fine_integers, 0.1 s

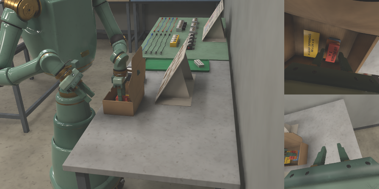R 406 -291 226, 62 28 -74, 39 -92 -2, 36. L 328 33 60, 0 -2 -100, 32 -95 2, 45. Base. Camera 1200 -1146 805, -48 75 -45, 85 52 -4
40611,-29085,22609,-27303,-5347,-10558,3615,32812,3339,6027,30838,5032,-70,4501,0,0,0

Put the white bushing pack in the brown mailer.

40601,-29068,22619,-27304,-5349,-10559,3615,32836,3329,8093,30838,5028,-74,4501,-5,2,3
